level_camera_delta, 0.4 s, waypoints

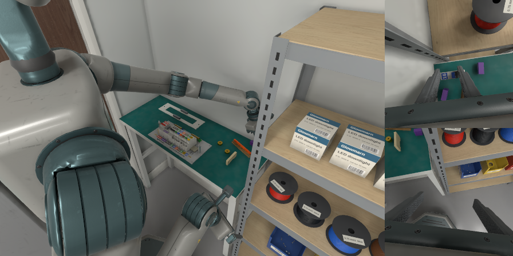R 83 751 366, 35 88 33, 51 12 -85, 128. L 322 794 775, 35 93 -13, -65 14 -75, 44. Base. Camera 883, -3 66 75, 100 5 0

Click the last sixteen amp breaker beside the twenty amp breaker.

R500500500500500500500 L420417512500501500487 B500500500
